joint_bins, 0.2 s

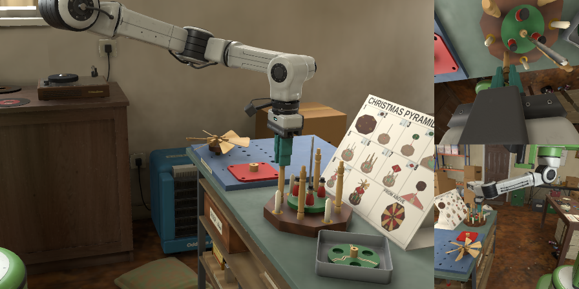R joints -45 72 91 82 -73 -86 -60, 846 1 147, -1 -1 -100, 39 -92 0, 14. Torso joints 437. Base. Camera 752 -1244 571, -5 95 -30, 100 6 1

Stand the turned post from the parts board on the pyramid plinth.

128 128 128 128 128 128 128 82 128 128 128 128
